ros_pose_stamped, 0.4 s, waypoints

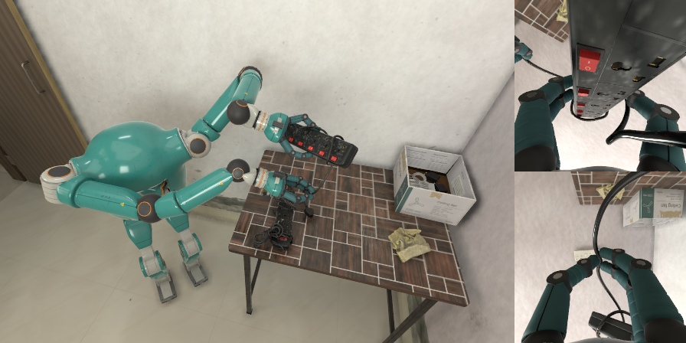R 547 435 318, 58 75 -31, -79 62 1, 0, tips 0 -9 146, 12 6 147, -12 7 148. L 473 480 461, 61 73 -32, -41 63 66, 63, tips 0 38 145, 12 -40 146, -12 -44 146. Camera 977 -9 972, -63 37 -68, 51 86 0
right_pose: {position: {x: 0.5474, y: 0.4347, z: 0.3180}, orientation: {x: -0.353, y: 0.730, z: 0.260, w: 0.525}}
right_gripper: {position: 0.0000}
right_thumb: {thumb_x: 0.0000, thumb_y: -0.0092, thumb_z: 0.1461}
right_index: {index_x: 0.0115, index_y: 0.0064, index_z: 0.1469}
right_middle: {middle_x: -0.0115, middle_y: 0.0067, middle_z: 0.1476}
left_pose: {position: {x: 0.4735, y: 0.4800, z: 0.4610}, orientation: {x: -0.043, y: 0.812, z: 0.426, w: 0.397}}
left_gripper: {position: 0.0633}
left_thumb: {thumb_x: 0.0000, thumb_y: 0.0384, thumb_z: 0.1450}
left_index: {index_x: 0.0115, index_y: -0.0401, index_z: 0.1465}
left_middle: {middle_x: -0.0115, middle_y: -0.0438, middle_z: 0.1464}

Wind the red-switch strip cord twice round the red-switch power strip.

right_pose: {position: {x: 0.5467, y: 0.4332, z: 0.3190}, orientation: {x: -0.353, y: 0.730, z: 0.260, w: 0.524}}
right_thumb: {thumb_x: 0.0000, thumb_y: 0.0211, thumb_z: 0.1274}
right_index: {index_x: 0.0115, index_y: -0.0168, index_z: 0.1339}
right_middle: {middle_x: -0.0115, middle_y: -0.0185, middle_z: 0.1336}
left_pose: {position: {x: 0.4626, y: 0.4553, z: 0.4732}, orientation: {x: -0.024, y: 0.785, z: 0.476, w: 0.396}}
left_gripper: {position: 0.0493}
left_thumb: {thumb_x: 0.0000, thumb_y: 0.0081, thumb_z: 0.1366}
left_index: {index_x: 0.0115, index_y: -0.0160, index_z: 0.1414}
left_middle: {middle_x: -0.0115, middle_y: -0.0160, middle_z: 0.1423}
